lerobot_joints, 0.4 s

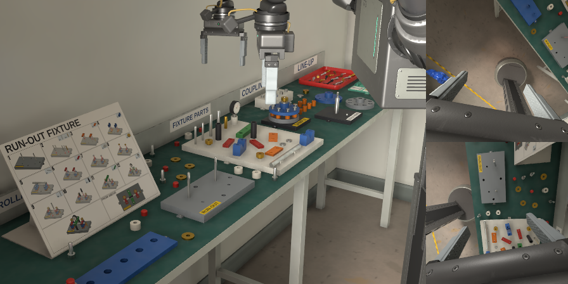R joints 114 41 -105 113 -76 19 -84, 493 -247 357, 2 15 -99, 92 -40 -5, 110. L joints 145 47 -124 128 -76 33 165, 400 330 441, 0 0 -100, 0 -100 0, 110. Torso joints 886. Base. Camera 486 1482 781, 2 -93 -37, -100 -2 0
{"right_j1.pos": 114.3, "right_j2.pos": 41.1, "right_j3.pos": -104.9, "right_j4.pos": 112.6, "right_j5.pos": -75.6, "right_j6.pos": 19.1, "right_j7.pos": -83.7, "right_grip.pos": 100, "left_j1.pos": 144.7, "left_j2.pos": 47.1, "left_j3.pos": -123.9, "left_j4.pos": 128.4, "left_j5.pos": -75.6, "left_j6.pos": 32.9, "left_j7.pos": 164.5, "left_grip.pos": 100, "t1.pos": 885.5, "forward.pos": 0.0, "left.pos": 0.0, "turn_left.pos": 0.0}

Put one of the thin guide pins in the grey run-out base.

{"right_j1.pos": 107.7, "right_j2.pos": 48.0, "right_j3.pos": -111.1, "right_j4.pos": 105.6, "right_j5.pos": -75.1, "right_j6.pos": 10.6, "right_j7.pos": -52.2, "right_grip.pos": 100, "left_j1.pos": 144.7, "left_j2.pos": 47.2, "left_j3.pos": -123.9, "left_j4.pos": 128.4, "left_j5.pos": -75.7, "left_j6.pos": 32.9, "left_j7.pos": 164.5, "left_grip.pos": 100, "t1.pos": 885.8, "forward.pos": 0.0, "left.pos": 0.0, "turn_left.pos": 0.0}
